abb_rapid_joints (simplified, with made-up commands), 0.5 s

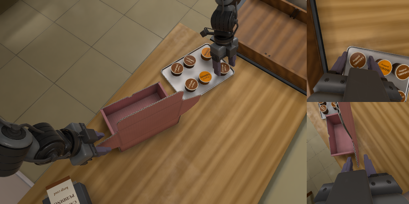R joints 36 38 -52 77 -67 -10 17, 476 -171 995, 1 49 -87, 100 -2 0, 36. L joints -5 44 -36 82 -13 -34 66, 378 374 835, 39 4 -92, 10 -99 0, 65. Torso joints 757. Base. Camera 708 -153 1721, -34 22 -91, 49 87 2
T_ROB_R: MoveAbsJ [36.4,37.6,-52.1,77.1,-67.0,-10.3,17.4], v10, fine, tool0;
T_ROB_R: g_MoveTo 36.4;
T_ROB_L: MoveAbsJ [-5.1,44.1,-36.3,82.1,-13.0,-33.8,65.9], v10, fine, tool0;
T_ROB_L: g_MoveTo 64.7;
Set_torso [757.2];
Set_base [0.0,0.0,0.0];

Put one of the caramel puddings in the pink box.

T_ROB_R: MoveAbsJ [36.2,37.0,-52.5,76.4,-66.2,-10.6,16.9], v20, fine, tool0;
T_ROB_L: MoveAbsJ [-4.7,43.4,-36.7,80.8,-12.5,-33.2,65.3], v20, fine, tool0;
T_ROB_L: g_MoveTo 61.7;
Set_base [0.0,0.2,0.0];
